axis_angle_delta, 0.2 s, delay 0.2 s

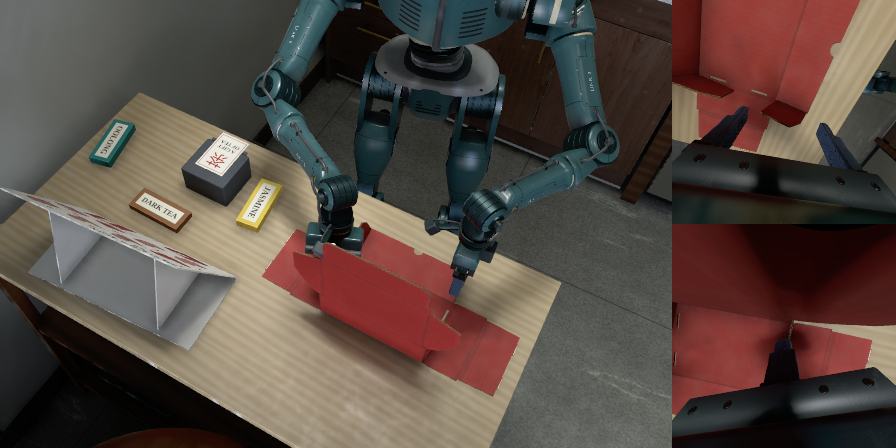R 601 -108 85, 34 3 -94, 12 -99 1, 0. L 530 151 109, 1 -2 -100, -98 17 -1, 96. Base. Camera 1303 65 1314, -56 -13 -82, -25 97 1

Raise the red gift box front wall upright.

right position: 0.0 0.0 -0.4; rotation: -0.34 0.91 -0.23 0.2
left position: -0.3 0.7 -2.9; rotation: 0.00 0.00 -1.00 6.0
